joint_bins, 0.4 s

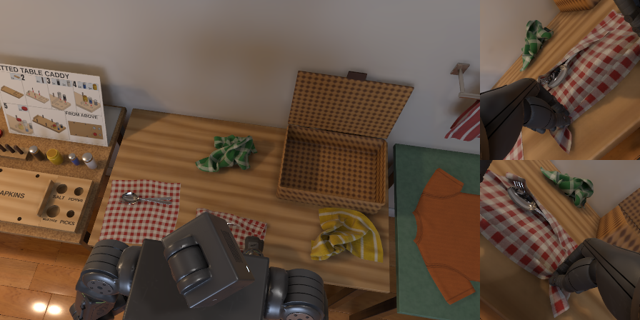R joints -22 20 -39 113 -27 -56 48, 285 -84 15, 0 0 -100, 100 7 0, 0, tips 14 35 105, 14 46 106, 3 39 106, -11 39 102, -23 40 92. L joints -21 24 -42 114 -27 -58 53, 276 89 16, 0 0 -100, -100 7 0, 0, tips 13 -36 105, 17 -45 106, 4 -35 104, -11 -39 102, -23 -40 92. Torso joints 855. Base. Camera -71 -96 1420, 45 6 -89, 15 -99 1

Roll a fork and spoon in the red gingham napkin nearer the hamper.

127 129 128 141 131 118 122 0 128 128 128 128 128 128 128 128 128 128 128 128 128 128 128 127 130 129 141 132 118 122 2 129 127 128 128 128 128 128 128 128 128 128 128 128 128 128 128 128 128 128
